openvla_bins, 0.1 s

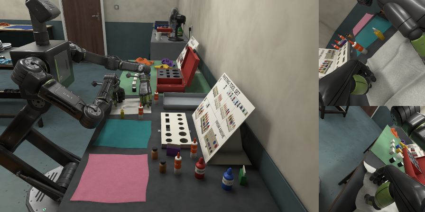R -267 -17 1396, 6 89 45, -1 -45 89, 39, tips 15 24 124, 21 79 125, 4 77 125, -12 78 122, -27 80 110. L -96 -8 1391, 7 90 44, 0 -44 90, 0, tips 14 -67 108, 20 -54 122, 5 -41 110, -13 -78 122, -28 -80 109. Base. Camera 620, 2 -90 -44

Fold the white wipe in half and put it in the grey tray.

128 128 128 128 128 128 145 128 128 128 128 128 128 128 128 128 128 128 128 128 128 128 128 129 128 128 128 128 149 128 125 127 128 128 128 128 130 127 128 128 128 128 128 128 128 128 128
